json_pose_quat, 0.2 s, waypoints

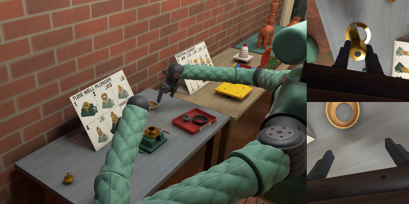R 770 -483 98, 31 -11 -94, -34 -94 0, 104. L 630 225 241, 31 -1 -95, 83 -48 27, 29. Camera 80 1105 1008, 38 -79 -48, -89 -45 2
{"right": {"position": [0.770, -0.483, 0.098], "rotation": [0.027, 0.972, -0.168, 0.165], "gripper": 0.104}, "left": {"position": [0.630, 0.225, 0.241], "rotation": [0.083, 0.849, 0.504, 0.133], "gripper": 0.029}}

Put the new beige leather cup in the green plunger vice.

{"right": {"position": [0.824, -0.486, 0.097], "rotation": [0.028, 0.973, -0.157, 0.167]}, "left": {"position": [0.630, 0.225, 0.243], "rotation": [0.084, 0.849, 0.504, 0.134], "gripper": 0.000}}
